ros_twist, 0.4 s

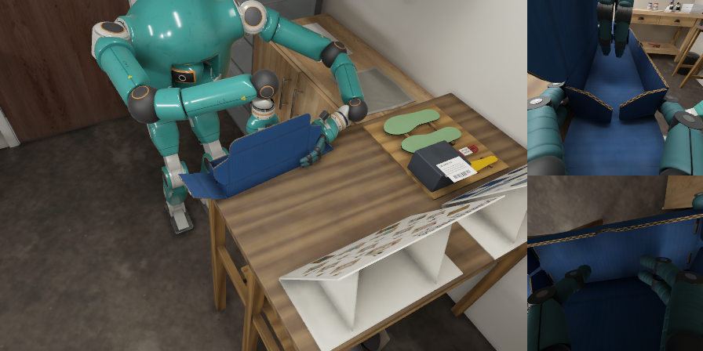R 552 28 916, 5 0 -100, 6 100 0, 64, tips 0 -41 146, 12 40 146, -12 40 146. L 546 150 883, 2 -95 -30, -100 -2 0, 104, tips 0 62 148, 12 -59 148, -12 -58 148. Base. Camera 1222 -403 1716, -56 37 -74, 49 87 7

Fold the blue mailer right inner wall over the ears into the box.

right_twist: {linear: {x: -0.002, y: 0.001, z: -0.001}, angular: {x: 0.00, y: 0.00, z: 0.00}}
right_gripper: {position: 0.065}
right_thumb: {thumb_x: 0.000, thumb_y: 0.000, thumb_z: 0.000}
right_index: {index_x: 0.000, index_y: 0.000, index_z: 0.000}
right_middle: {middle_x: 0.000, middle_y: 0.000, middle_z: 0.000}
left_twist: {linear: {x: -0.005, y: 0.001, z: -0.001}, angular: {x: 0.00, y: 0.00, z: 0.00}}
left_gripper: {position: 0.109}
left_thumb: {thumb_x: 0.000, thumb_y: 0.024, thumb_z: -0.008}
left_index: {index_x: 0.000, index_y: -0.007, index_z: -0.001}
left_middle: {middle_x: 0.000, middle_y: -0.026, middle_z: -0.003}
cmd_vel: {linear: {x: 0.000, y: 0.000}, angular: {z: 0.000}}
